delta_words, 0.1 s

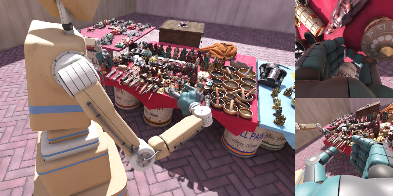R 201 551 856, -26 14 96, 92 34 20, 49, tips 0 -39 180, 43 36 183, 14 36 183, -14 36 183, -43 36 183. L -360 755 1623, 29 91 29, -78 40 -48, 3, tips 0 20 179, 43 -9 183, 14 -9 183, -14 -9 183, -43 -9 183. Camera 1207, 2 57 82, 100 -4 0

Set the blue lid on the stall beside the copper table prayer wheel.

R right 0 tipaway 0t500500500i500500500m500500500r500500500l500500500 L left 3 up 1 near 2 tipaway 0 open 4t500501500i500497500m500497500r500497500l500497500
